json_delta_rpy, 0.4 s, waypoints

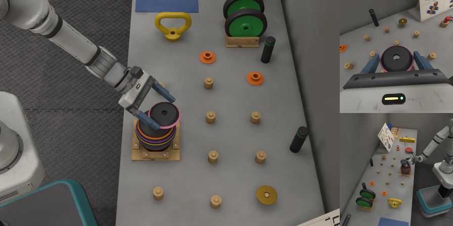R 538 -148 1027, 53 -63 -57, -77 -64 -1, 91. Camera 256 -772 2041, 24 50 -83, 90 -43 0

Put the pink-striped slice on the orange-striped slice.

{"arm": {"position": {"x": -22.6, "y": 17.9, "z": -13.0}, "rotation": {"roll": 0.0, "pitch": 0.0, "yaw": -1.0}, "grip": 0.74}}
